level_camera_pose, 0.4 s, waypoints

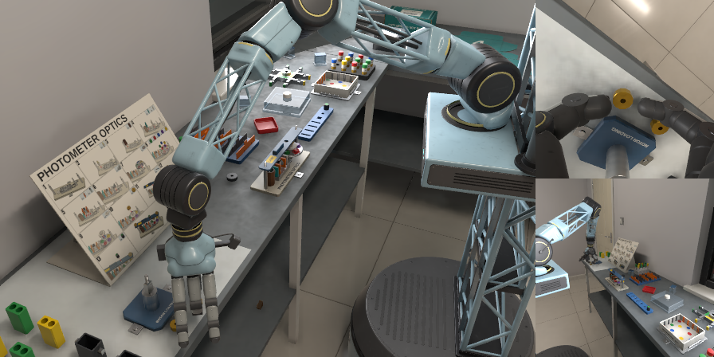R -164 867 787, 2 100 -7, 16 -7 -98, 28, tips 0 -27 158, 30 124 157, 0 24 160, -30 125 157. Base. Camera 888, -1 58 82, 100 1 0
R459717447502600493516493402028t500500500i500500500m500500500r500500500 B500500500

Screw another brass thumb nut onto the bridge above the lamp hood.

R459719447502600493516493402028r500501499
